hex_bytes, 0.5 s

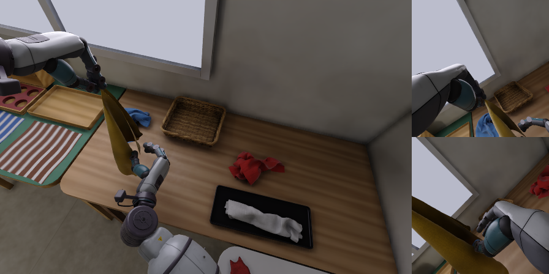R -177 603 357, -59 25 77, 79 0 61, 22, tips 21 36 153, 29 79 154, 6 77 154. L -239 333 377, 19 95 26, -34 31 -89, 0, tips 19 -51 153, 31 -64 155, 5 -61 153. Base. Camera 777, 6 81 58, 100 -7 0

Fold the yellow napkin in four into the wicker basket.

800800800800800800EBD80383C8017FF7AC80180079D802800800800800800800FFF800800800800800800800800800800800800
